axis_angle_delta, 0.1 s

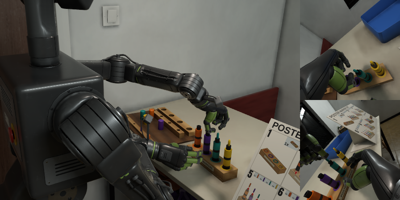R 505 34 844, 96 8 -28, 8 -100 0, 33, tips 15 23 124, 24 70 125, 6 71 125, -10 40 66, -22 39 59. L 593 26 905, 9 0 -100, -100 -5 -9, 7, tips 17 -31 106, 18 -63 108, 7 -43 73, -10 -41 63, -22 -40 57. Base. Camera -148 -699 1405, 50 79 -36, 85 -53 2

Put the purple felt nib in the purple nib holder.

right position: 0.0 0.0 0.0; gripper: 3.3; thumb: 0.0 0.0 0.0; index: 0.0 0.1 0.0; middle: 0.0 0.0 0.0; ring: 0.0 0.0 -0.1; little: 0.0 0.0 0.0
left position: -1.1 4.2 0.9; rotation: -0.03 0.46 -0.89 1.5; gripper: 0.8; thumb: 0.0 0.0 0.0; index: 0.0 0.0 0.0; middle: -0.1 0.0 0.2; ring: 0.0 0.0 0.2; little: 0.0 0.0 0.1
base: 0.0 0.0 0.0
